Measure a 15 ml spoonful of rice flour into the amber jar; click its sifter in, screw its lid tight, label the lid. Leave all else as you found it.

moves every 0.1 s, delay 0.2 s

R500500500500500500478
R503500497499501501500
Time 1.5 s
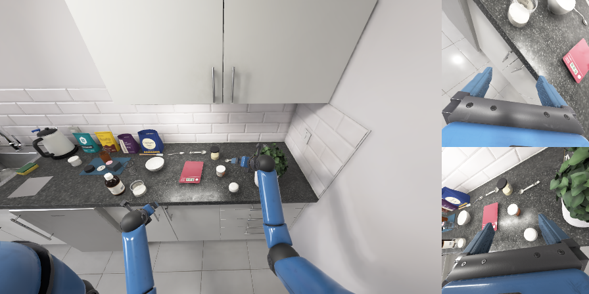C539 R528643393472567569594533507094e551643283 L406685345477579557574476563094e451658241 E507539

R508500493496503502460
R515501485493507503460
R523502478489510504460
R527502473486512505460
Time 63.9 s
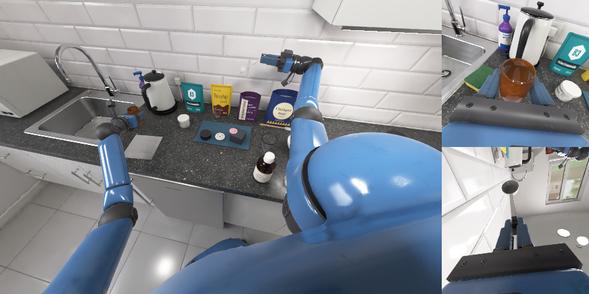C550 R550561436403492524476507403013e576581349 L393617405499534594600500501060e422622279 E471550

R561500486505512490500
R557501486505512489500
R535501491503507493500
R510500497
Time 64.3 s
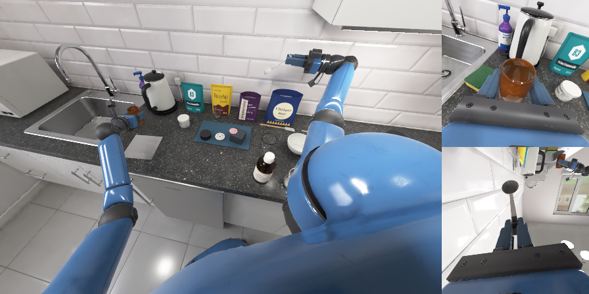C550 R577561430408502539462518409013e590581342 L393617405499534594600500501060e422622279 E471550

hold
hold
R499499500
R501499499
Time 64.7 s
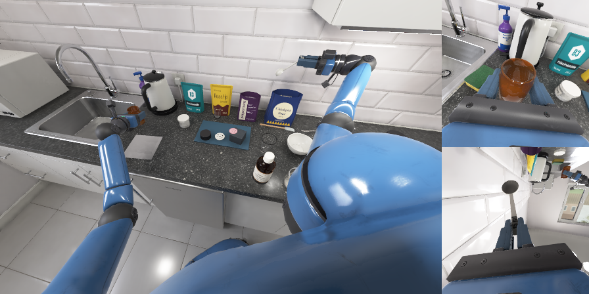C550 R586561428411506545458523412013e594581340 L393616405499534594600500501060e422622280 E471550

R515501495501504497500
R540504488503510491500
R558507483504515485500
R563509481504517482500
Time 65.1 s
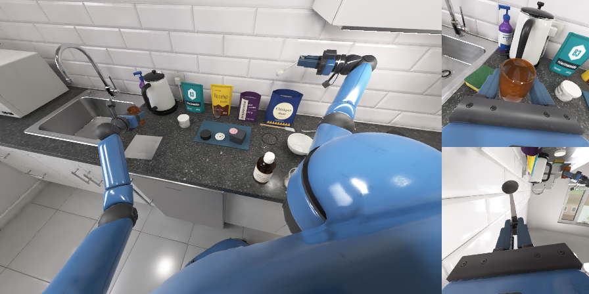C550 R588562427412508547456524413013e595581339 L393617405499534594600500501060e422622279 E471550

R562511481504519481500
R562514481503520479500
R562517481501521476500
R562519482499522475500
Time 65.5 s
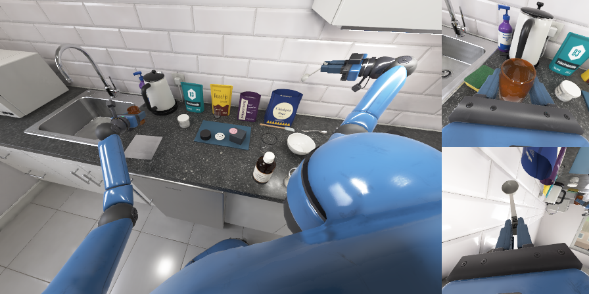C550 R615566420431525568444542428013e604586329 L393616405499534594600500501060e421622280 E471550

R560521481498522474500
R559523481496522473500
R556526482493522472500
R552529483490521472500
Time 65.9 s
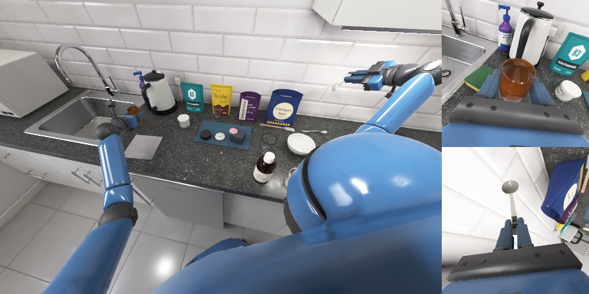C550 R639573412464542583443561445013e609594320 L393617405499534594600500501060e422622279 E471550

R546533485487519473500
R539537487483517474500
R531541490478514475500
R522545493474511477500
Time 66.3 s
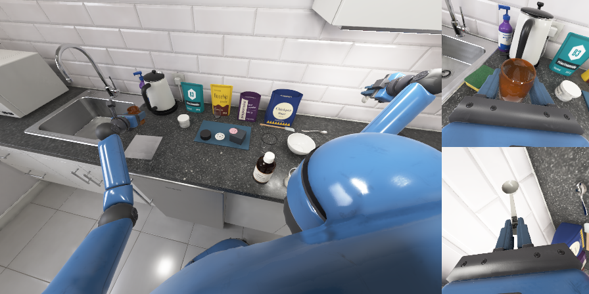C550 R666587403518559579459577452013e606602318 L393616405499534594600500501060e422622280 E471550

R513548496471507480500
R503549499469504483500
R494548502467501485500
R486547503466498487500
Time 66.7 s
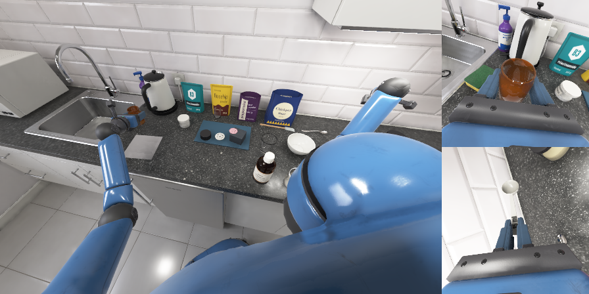C550 R677606399552570548475567430013e598607323 L393616405499534594600500501060e422622279 E471550

R481545504467496490500
R479541504469495491500
R481536504475496493500
R486533503483497496500
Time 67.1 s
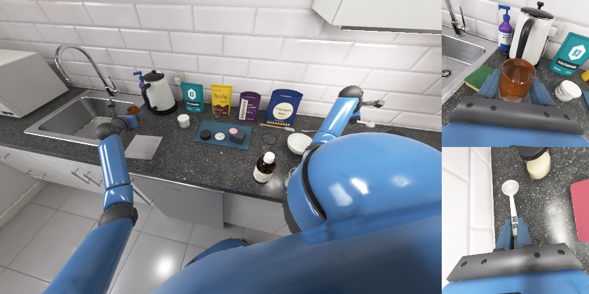C550 R673627400566574513487528405013e589607331 L393617405499534594600500501060e422622279 E471550

R492528501490498498500
R497522499
R499515499
R500508500
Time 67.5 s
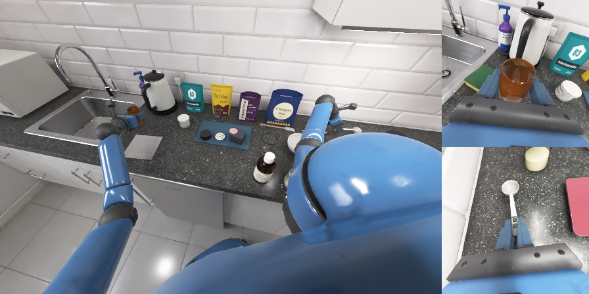C550 R667642401572570495493501400013e584606335 L393617405499534594600500501060e422622279 E471550

R500503500500500500521
R499501500
hold
hold
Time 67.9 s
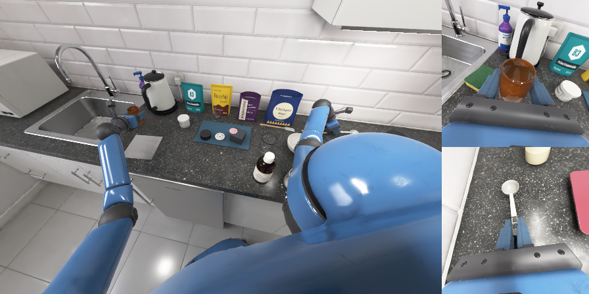C550 R667646401572569495493500400013e583606336 L393616405499534594600500501060e422622279 E471550

hold
hold
hold
hold
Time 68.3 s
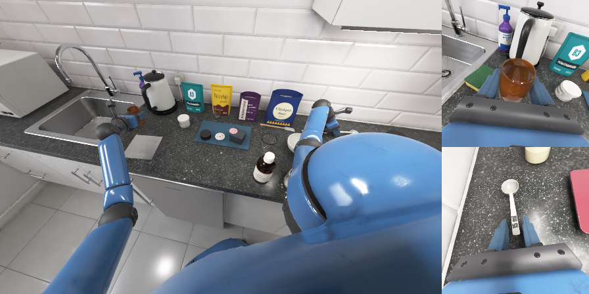C550 R666646401572569495493500400034e583606335 L393617405499534594600500501060e422622279 E471550

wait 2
R499494500
R498487500
R496477499499500500500
R496466499498500499500
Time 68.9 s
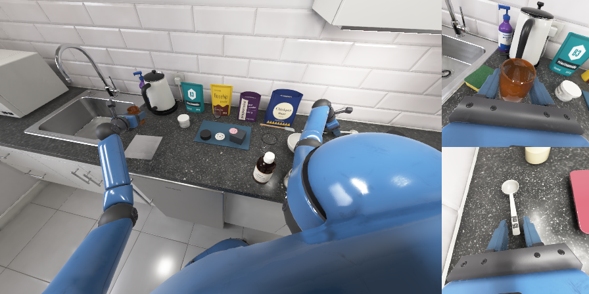C550 R666645401572569495493500400034e583606335 L393617405499534594600500501060e422622279 E471550

R495456499495500497500
R494449498491500496500
R490445500489500494500
R485445504488500493500
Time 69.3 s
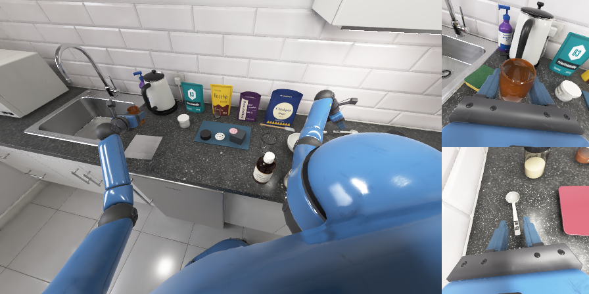C550 R665634401573568494493498400034e582605337 L393616405499534594600500501060e422622279 E471550

R476449509489500493500
R467453514491500493500
R459461518494499493500
R454467520497498494500
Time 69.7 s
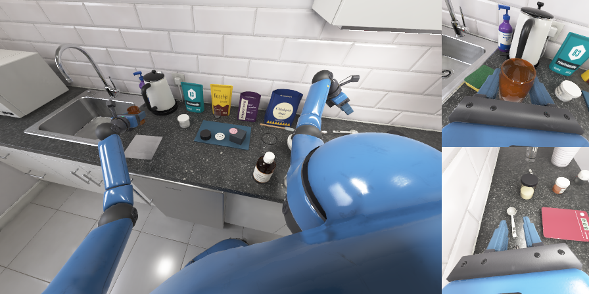C550 R657608403579558482493481402034e578595344 L393616405499534594600500501060e422622279 E471550

R451473521499498495500
R449477522500497496500
R447483521501497496500
R445486520502497496500
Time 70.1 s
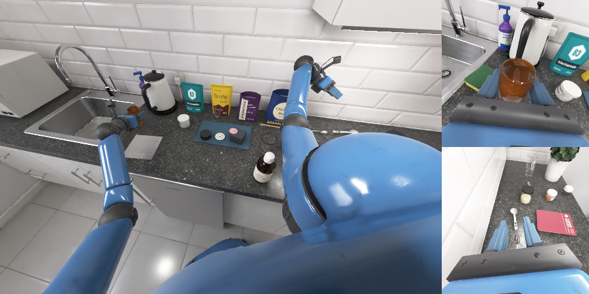C550 R637592412585550481493476403034e567590350 L393617405499534594600500501060e422622279 E471550

R444489519503496497500
R443492517504495497500
R443494515504495497500
R442497513504495498500
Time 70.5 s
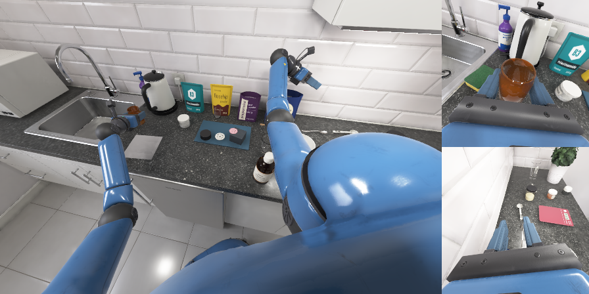C550 R613586421588545487497479402034e552587354 L393617405499534594600500501060e422622279 E471550

R441498512505494499500
R440500510506494499497
R441502507506494499500
R441504505506493500500
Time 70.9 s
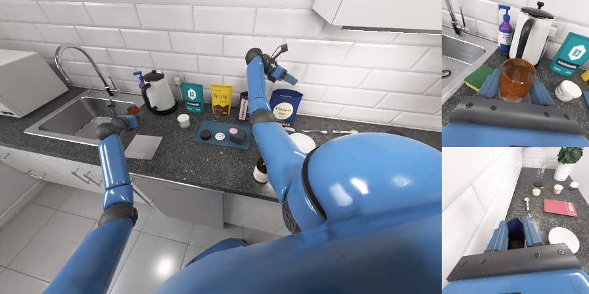C550 R587584427590543498505485401034e538589354 L393617405499534594600500501060e422622279 E471550

R440507502506493501500
R440508500506493501500
R441509498506493501500
R441511495506492502500
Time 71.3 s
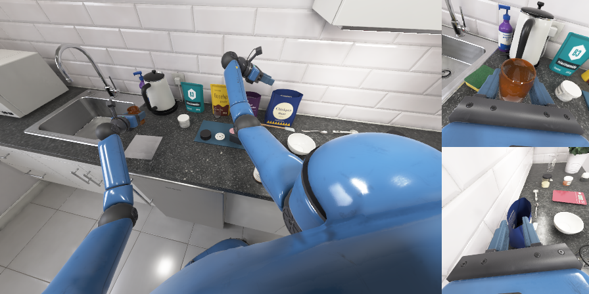C550 R560586430590542512515495401031e523592351 L393617405499534594600500501060e422622279 E471550

R442513492506492502500
R443515489506492503500
R444517487506491504500
R445519484506490504500
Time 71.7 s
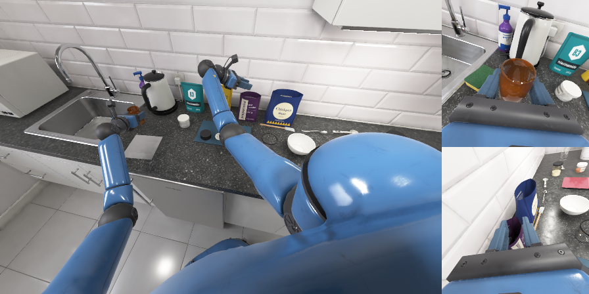C550 R533591428587542526527504404031e510598345 L393617405499534594600500501060e422622279 E471550

R447521480506490504500
R450523477505490505500
R453526473505490506500
R457528470505489507500
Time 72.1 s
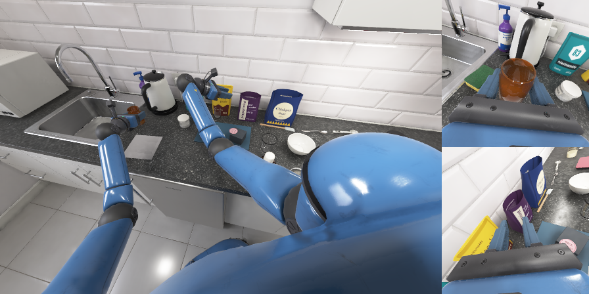C550 R509600421579544543540515410031e500608334 L393617405499534594600500501060e422622279 E471550

R463530466504488507500
R469532462503488508500
R479533458502487508500
R489532456501486508500
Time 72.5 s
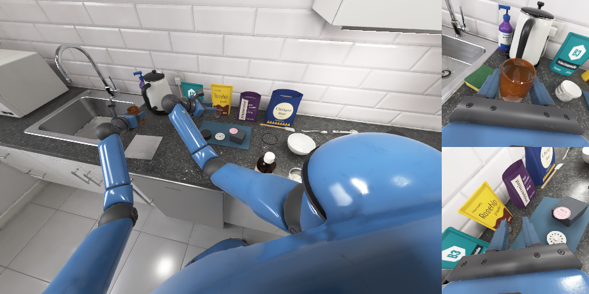C550 R489612408566548559553526419031e497622319 L393617405499534594600500501060e422622279 E471550

R502529454501486508500
R512525454501486507500
R520519458500487506500
R523513463500489505500
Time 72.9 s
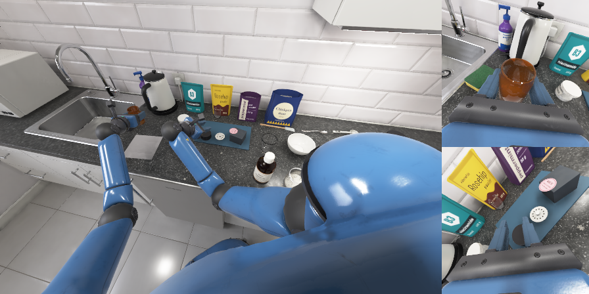C550 R484626388545553572565536433031e506639300 L393617405499534594600500501060e422622279 E471550

R520507474500493503500
R514503484500496501500
R507501493
hold
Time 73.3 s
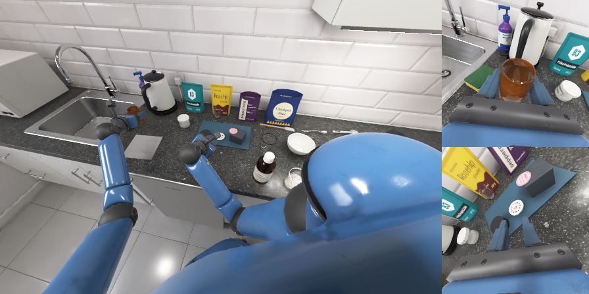C550 R492633372528555579572542445031e522650285 L393616405499534594600500501060e422622280 E471550

hold
hold
hold
R500497500 L500496500
